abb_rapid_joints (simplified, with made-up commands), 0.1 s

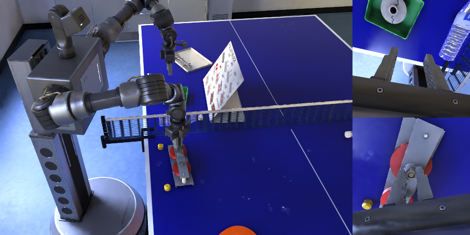R joints 106 -5 -129 94 -49 14 -132, 497 -20 82, 0 0 -100, 65 76 0, 16. L joints 133 57 -127 130 -76 17 -7, 399 380 232, 0 0 -100, 26 -96 0, 44. Torso joints 693. Camera 658 -1144 1160, -11 77 -63, 99 14 -1
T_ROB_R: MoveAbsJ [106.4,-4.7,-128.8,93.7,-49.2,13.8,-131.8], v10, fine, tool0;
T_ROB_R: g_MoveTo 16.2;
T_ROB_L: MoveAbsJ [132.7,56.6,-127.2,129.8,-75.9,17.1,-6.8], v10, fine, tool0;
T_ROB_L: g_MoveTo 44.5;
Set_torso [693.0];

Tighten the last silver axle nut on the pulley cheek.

T_ROB_R: MoveAbsJ [103.6,-3.0,-123.9,92.7,-55.1,12.0,-104.9], v200, fine, tool0;
T_ROB_R: g_MoveTo 9.1;
T_ROB_L: MoveAbsJ [132.8,56.6,-127.2,129.9,-76.0,17.0,-6.8], v10, fine, tool0;
